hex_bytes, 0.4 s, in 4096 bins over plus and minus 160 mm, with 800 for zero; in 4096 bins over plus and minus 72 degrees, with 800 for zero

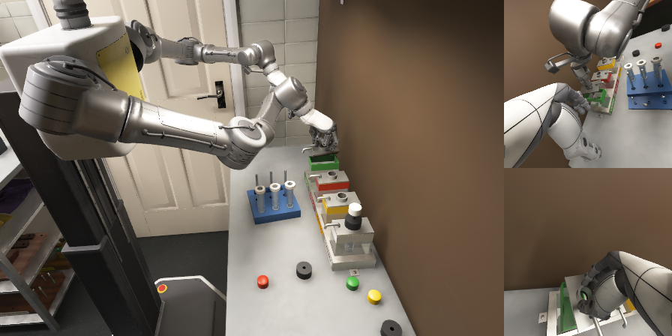R 213 582 961, 8 99 14, 86 1 -52, 26, tips 15 29 134, 26 70 136, 7 71 135, -11 47 60. L 82 517 1117, 0 100 0, -73 0 69, 70, tips 12 -8 134, 25 -94 136, 7 -94 136, -12 -94 132. Base. Camera 1615, -4 57 82, 100 7 0

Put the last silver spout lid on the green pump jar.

81580F9197E07FA8B4E5C8008008008008008008008008008008008007FD803801800800800540800800800800800800800800800800800800800800800
